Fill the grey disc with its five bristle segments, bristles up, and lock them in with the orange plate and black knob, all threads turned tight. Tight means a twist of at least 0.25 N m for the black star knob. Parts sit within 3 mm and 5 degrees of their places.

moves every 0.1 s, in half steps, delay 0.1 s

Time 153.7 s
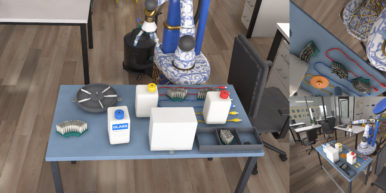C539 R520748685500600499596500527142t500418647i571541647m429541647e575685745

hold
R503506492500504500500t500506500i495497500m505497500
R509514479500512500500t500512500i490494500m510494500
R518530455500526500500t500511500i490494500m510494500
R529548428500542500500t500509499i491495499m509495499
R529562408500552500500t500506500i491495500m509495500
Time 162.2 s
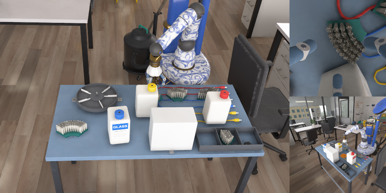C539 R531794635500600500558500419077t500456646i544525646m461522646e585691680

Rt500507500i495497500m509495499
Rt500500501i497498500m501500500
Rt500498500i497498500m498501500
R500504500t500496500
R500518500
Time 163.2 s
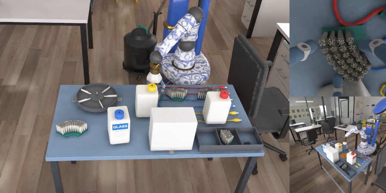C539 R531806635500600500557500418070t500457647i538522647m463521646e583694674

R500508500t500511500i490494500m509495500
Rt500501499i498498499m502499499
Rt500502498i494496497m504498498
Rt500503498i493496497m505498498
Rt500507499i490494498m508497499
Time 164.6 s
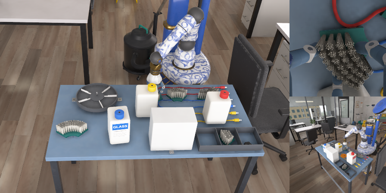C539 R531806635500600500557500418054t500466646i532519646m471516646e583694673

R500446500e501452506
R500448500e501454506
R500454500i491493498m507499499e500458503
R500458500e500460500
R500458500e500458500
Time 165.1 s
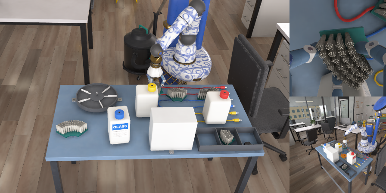C539 R531793635500600500557500418054t500466646i532519647m471516646e584682674

R500458500e498458499
R500456500e500458500
R500458500e500460500
R500462500e498462499
R500464500e500462497
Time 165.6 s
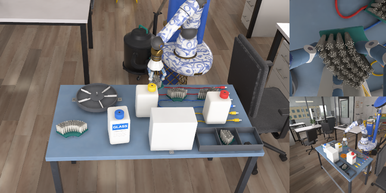C539 R531782635500600500557500418055t500466646i533519647m471517646e584671674

R500460500e500460500
R500460500e500460500
R500466500e498462496
R500480500e496472492
Re499488494
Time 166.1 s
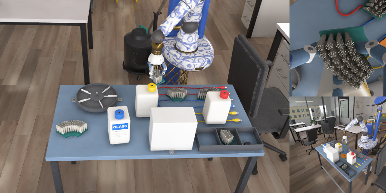C539 R531772635500600500557500418055t500466646i533519647m471517646e584660673

hold
hold
hold
hold
R477500513500502500500
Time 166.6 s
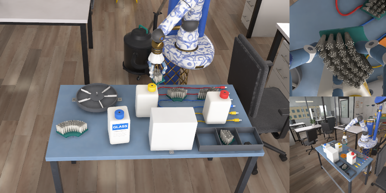C539 R531771635500600500557500418055t500466646i533519647m471517646e584659672

R449500526500504500500
R418502539500506500500m506499498
R396504550500508500500
R387504556500508500500
R384504556500508500500
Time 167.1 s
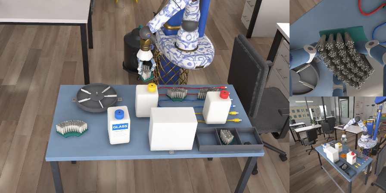C539 R512772645500600500553500415055t500466646i533519647m471517646e574661671

R386504557500508500500e425534489
R383506558500508500500
R384512556499508502500
R387518556499508502500
R390530555499508502500
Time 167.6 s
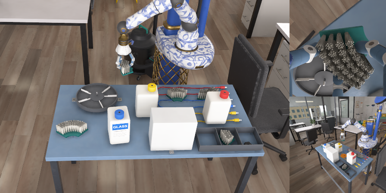C539 R480775660501600500547499412055t500466646i533519647m471517646e552670669

R399542550500508503500
R430552534500506503500
R461550517499504502500e461546497
R486530504499504502500e485524493
R497510500
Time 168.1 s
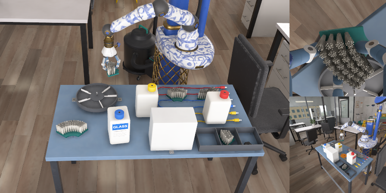C539 R461786669501600500542499409055t500466646i533519647m471517646e532685671

hold
hold
hold
hold
B502497500
B507490500
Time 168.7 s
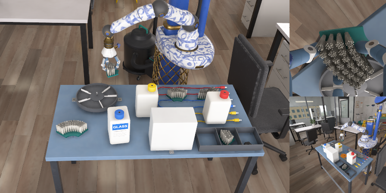C539 R461787669500600500541500409055t500466646i533519647m471517646e532686671

B513479500
B520467499
B526458499
B530452499
B532448500
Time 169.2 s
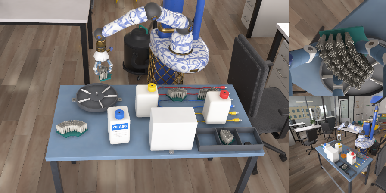C539 R446787653500600500541500409055t500466646i533519647m471517646e517686654

B533447499
B532449499
B529453499
B525460500
B519469500
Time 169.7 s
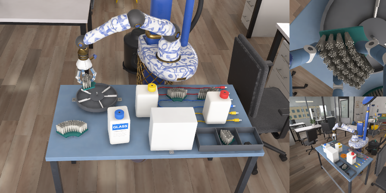C539 R426787632500600500541500409055t500466646i533519647m471517646e499686635

B512480500
Ri489494497m505499499 B505491499
hold
hold
hold
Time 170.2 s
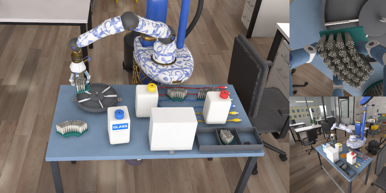C539 R420787626500600500541500409055t500466646i533519647m471517646e491686627

hold
R501514496
R502530494
R501546493500498500500
R501554496
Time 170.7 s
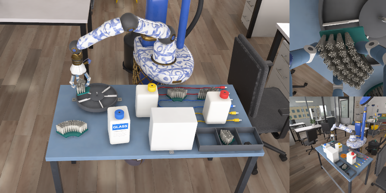C539 R420791625500600500541500409055t500466646i533519647m471517646e491687627

R501550498
R500536500
R500522500
R502512501
R502506501
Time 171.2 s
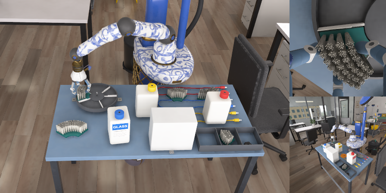C539 R421802625501600500541499409055t500466646i533519647m471517646e487693626

hold
R500500500
hold
Rt500503499i493495498m504500499
Rt500501500i497498500m501500500
Rt500499500i501500500m499500500
Rt500499500i501501500m499501500
Rt500498500i501501500m498501500
Rt500497500i502501500m498502500
R500498500t500493500i505503500m495503500
R500488500t500493500i506503500m494504500
R500472500i503501500
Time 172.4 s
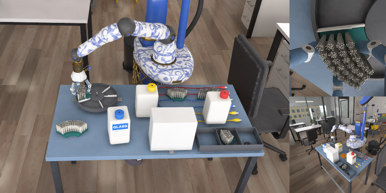C539 R421802625500600500541499409062t500462647i536521647m468519646e487694626

R500446500502498501500t500497500m496502500
R501420498500496500500i499499500e527460501
R508398496500490500500
R516384490500482500500
R532382482500478500500
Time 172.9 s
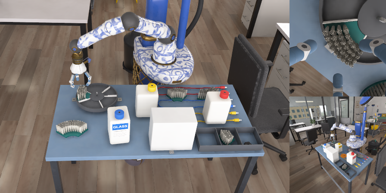C539 R421785625500600500545500411072t500456646i539522647m462522646e493684627

R551388474501478498500
R573404463501476498500
R587424454501476498500e582442509
R601448447501478498500e585450509
R610466442500478497500e581454513
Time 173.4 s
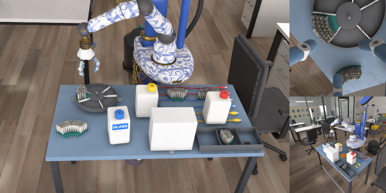C539 R437758617499600500563501422072t500456646i538522647m462522646e512665631

R613482441500476497500
R616494441501476498500
R617500439501478498500
R617500439501478498500
R614500443501476498500
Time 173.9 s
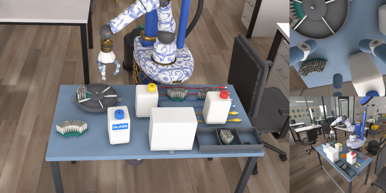C539 R467753602499600500577501437072t500456646i538522647m462522646e532655637

R616500444500476497500
R616500444500478497500
R616500447500478500500
R618500448500478500500e541496509
R618500451500478497500e539500503
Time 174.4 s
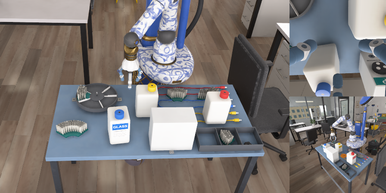C539 R499753587499600500589501455072t500456646i538522647m462522646e544651642

R620500452500476497500
R618500454498476499500
R620500455498478499500
R619498456501478498500
R620500458501478498500
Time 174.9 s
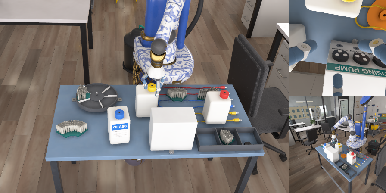C539 R532753574499600500597501475072t500456646i538522647m462522646e554651642

R621500460498478499500
R622500462498478499500
R621500463500478497500e546522480
R623500464500476497500
R624500466498476499500
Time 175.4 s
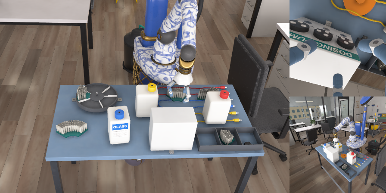C539 R565753564500600500600501495072t500456646i538522647m462522646e565656637

R626500467498478499500
R623502467498478499500
R623510467498478499500
R620520468498478499500
R614538468500478497500
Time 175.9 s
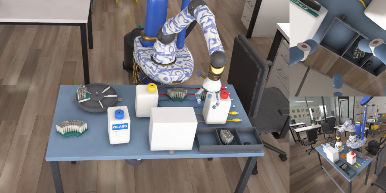C539 R599754555499600500599501517072t500456646i538522647m462522646e578666629

R608558470500476497500e555576459
R591582475498476499500
R575600480498478499500
R550612486498478499500
R529616490498478499500
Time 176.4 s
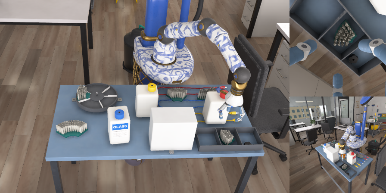C539 R626771549499600501593500537072t500456646i538522647m462522646e592687619

R512596494498484499500
R502566497498490499500
R498534499498494499500
hold
hold
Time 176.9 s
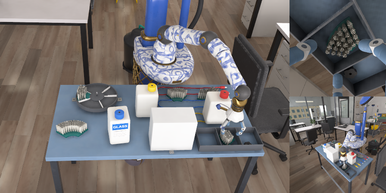C539 R631793548499600500587500549072t500456646i538522647m462522646e595700614

hold
R498500499
R500502500
R510512510500498500500
R517526521500496500500
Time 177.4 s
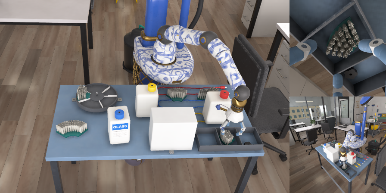C539 R632794548500600500587500550072t500456646i538522647m462522646e595700614

R513542516500496500500
R505550507t500503500i497498499m502499500
R500542503t500508500i492496499m507496500
R500524500t500512500i489494500m510494500
Rt500511500m510494500
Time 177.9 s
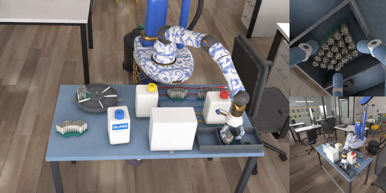C539 R633804551500600500586500551063t500461647i534520646m465520646e597704613

Rt500502499i497498499m503498499
R500500500t500503498i493495497m504497498
Rt500504498i493494497m505497498
Rt500508498i491493497m508496498
Ri492494498m507497499
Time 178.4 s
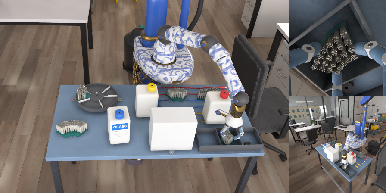C539 R633805551500600500586500551055t500464646i531518646m470517646e597705613

hold
hold
R500492500
R500482500
R500464500
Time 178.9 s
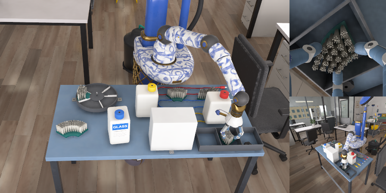C539 R633804550500600500586500551054t500465646i531518646m470517646e597705613

R500446500e500470513
R500422500500504500500e498460516
R499404502500512500500e494452518
R492388501500526500500e488444521
R485378503500536500500e484440523
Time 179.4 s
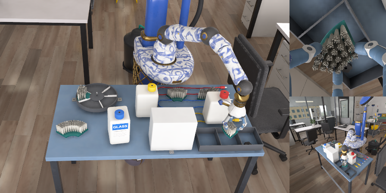C539 R633784551500600499589500546054t500465646i531518646m470517646e596696617

R471376505500542500500e477436525
R454382507502544501500e474436530
R432392512502544501500t500507499i491493498m507497498e467432532
R414408516502544501500e459430536
R397430518502544501500e453434537
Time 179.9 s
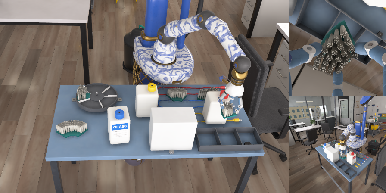C539 R621753553500600499600500508054t500465646i531518646m471517646e589677625

R385452519502544501500e453440537
R376472521502544501500e451448536
R372486523502544501500e452456531
R372494523502542501500e456464526
R370498522502544501500
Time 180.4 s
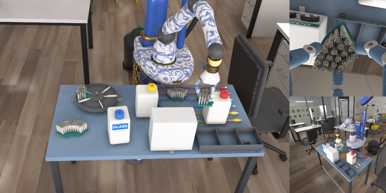C539 R589744558501600500595499468054t500465647i531518647m471517646e576662635

R372500523500544503500
R372500523500544503500
R373500525502542501500
R372500526502542501500
R374500530502544501500
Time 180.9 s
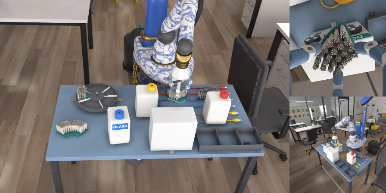C539 R554744564501600500574499433054t500465647i531518647m471517646e564655640

R377498533499544502500e472492506
R377498536499544502500
R381498541502542501500
R380500548502542501500
R382500552500544503500
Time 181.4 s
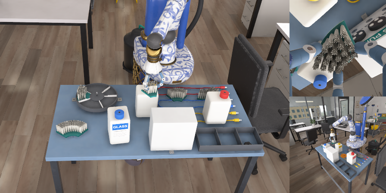C539 R520744573501600500541500409054t500465647i531518647m471517646e555652641

R387498559500544503500
R391498567502544501500
R399500576502542501500e475498503
R407500585502542501500e477496507
R419498596502542501500e478492518
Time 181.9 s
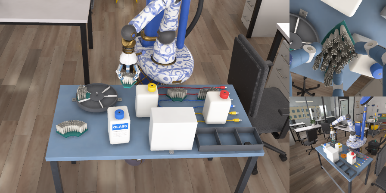C539 R491744591500600500502500400054t500465647i531518647m471517646e547651642

R427502605500544503500i491493497m505497498e477490525
R436514607500542503500e479492519
R444528606500542500500e477500507
R449552597500544500500
R454574586502544501500
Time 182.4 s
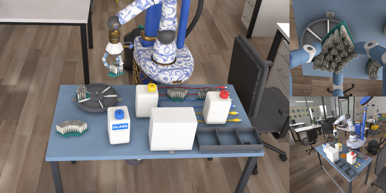C539 R472749619500600499462499407054t500465647i531518646m471517646e540650646

R465596567503544502500
R476610547502542501500
R486610530502538501500
R492598517502534501500
R497570508502524501500e465538460
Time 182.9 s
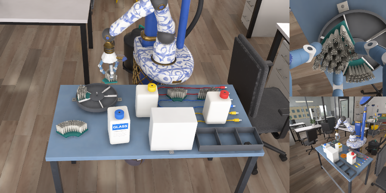C539 R464776633500600500430500429054t500465647i531518646m471517646e527659633

R500542503500514500500e480524477
R501518498e492510491
R501504498499502502500e497502498
hold
hold
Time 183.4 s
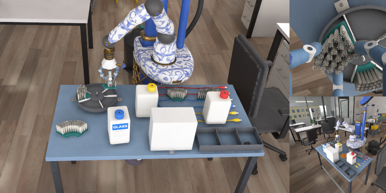C539 R464784634500600500423500436054t500465647i531518646m471517646e521664627

R500514500
R502532501500502500500m505497499
R502548501
R502554501
R502548501
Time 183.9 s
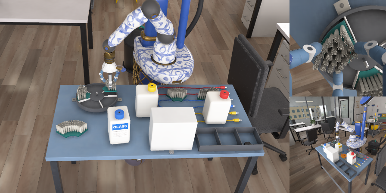C539 R464793634500600500423500437054t500465647i531518646m470517646e516669624

R500536500
R500522500
R499512502
R500504500
hold
